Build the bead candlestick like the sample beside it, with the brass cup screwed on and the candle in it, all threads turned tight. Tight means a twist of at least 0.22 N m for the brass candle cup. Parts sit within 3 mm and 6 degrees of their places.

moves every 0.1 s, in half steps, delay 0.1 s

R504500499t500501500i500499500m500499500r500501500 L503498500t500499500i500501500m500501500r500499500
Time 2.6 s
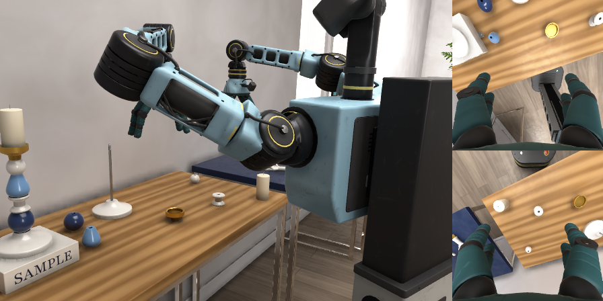C513 R510548573500600500419500442112t519434631i519566631m481566631r481434631e582507547 L461544491500600500581500559112t519566631i519434631m481434631r481566631e463504416

R520498493503492503500t500512500i500488500m500488500r500512500 L510498526t500488500i500512500m500512500r500488500
R543498482510478508500 L521498568r500488500
R565498473514468512500t500511499i500489499m500489499r500511499 L532498604t500489500i500511500m500511500r500489500
R577500468513462515500t500511499i500490499m500490499r500510499 L538498622t500489500i500511500m500511500r500489500
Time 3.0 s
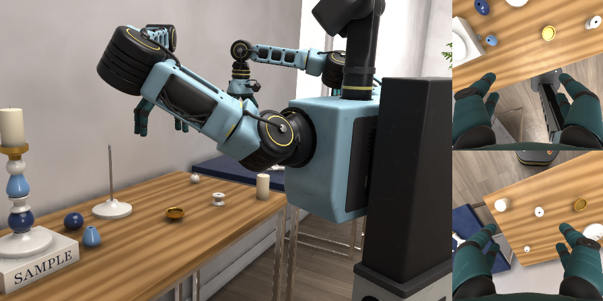C513 R514548571497600504424500436094t519445631i519556632m481556632r481444632e587505550 L462544498500600500581500559095t519555631i519444631m481444631r481556631e463502420

R580500466513460515500t500512500i500489500m500489500r500511500 L530500599t500489500i500511500m500511500r500489500
R575498464512460516500t500513500i500488500m500488500r500512500 L518500556t500489500i500511500m500511500r500489500
R573498461512460516500t500511500i500488500m500488500r500512500 Lt500500499i500504500m500504500r500496500
R573496461510460518500t500505500i500490500m500490500r500510500 Lt500491499i500514499m500514499r500486499
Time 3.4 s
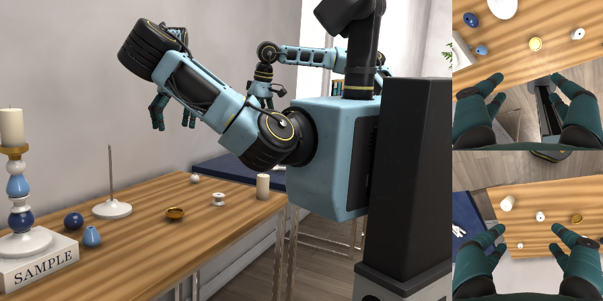C513 R527548566485598511441500419067t519460631i519543631m481543631r481457631e609502556 L467544514500600499581500558070t519542631i519456631m481456631r481544631e466497437

R574498463510460518500t500503500i500495500m500495500r500505500 Lt500496500i500504500m500504500r500496500
R575500467508462517500t500504500i500495500m500495500r500505500 L501500499t500498501i500501500m500501500r500499500
R559500476506470513500t500513498i500483497m500483497r500517497 Lt500500501i500499500m500499500r500501500
R533500486501482507500t500505499i500492499m500492499r500508499
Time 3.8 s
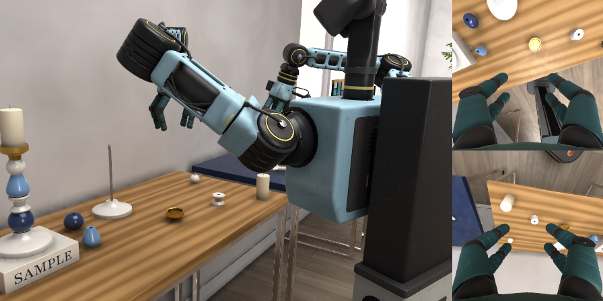C513 R540548559472595512462500407053t519466631i519535631m481535631r481465631e629506557 L467544514500600500581500558062t519539631i519461631m481461631r481539631e466497437

Rt500496500i500503500m500503500r500497500 Lt500499500
Rt500493501
hold
hold
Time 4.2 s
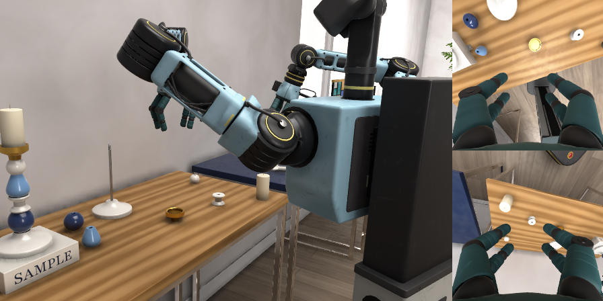C513 R542548558469595510467500406051t519466631i519533631m481533631r481467631e635509557 L467544514500600500581500559061t519538632i519461631m481461631r481539631e466497437

hold
R503498497 L503498497
R506498497 L502496496
L502496496
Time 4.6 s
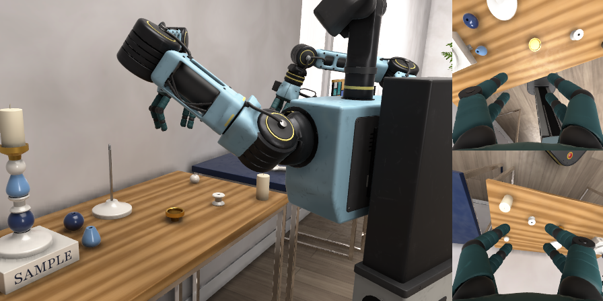C513 R543548558469595510467500406053t519465631i519535631m481535631r481465631e635508557 L467544514500600500581500558061t519538632i519461631m481461631r481539631e466497437

hold
hold
hold
R500498497 Le504492502
R500488497e499486499 L501490499e504484502
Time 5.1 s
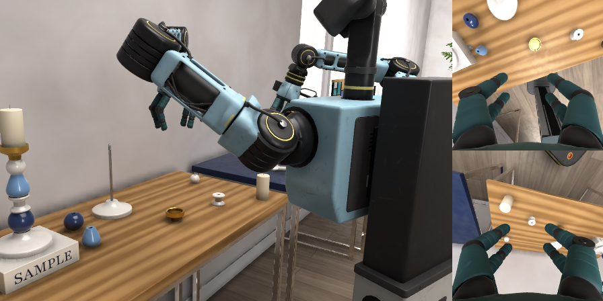C513 R543548558469595510467500406053t519465631i519535631m481535631r481465631e635509557 L467544513500600500581500558061t519538632i519461631m481461631r481539631e466497437

R501474499e499470499 L503474497e503472503
R501456499e499456499 L503456497e500460503
R501442499e497448500 L503442497e501450504
R501434499e496444498 L500436497e504446504
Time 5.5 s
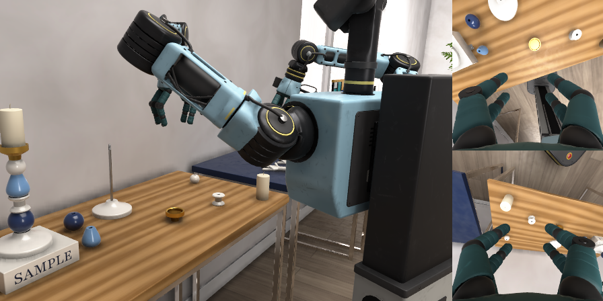C513 R543544558469595510467500406053t519465631i519535631m481535631r481465631e635504557 L467540513500600500581500558061t519538632i519461631m481461631r481539631e467493437

R501440499e497448500 L500442497e503448503
R501446499e497450500 L501446499e501450504
R500452497e497452503 L501450499e500452503
R501452499e499452501 L501452499e500452503
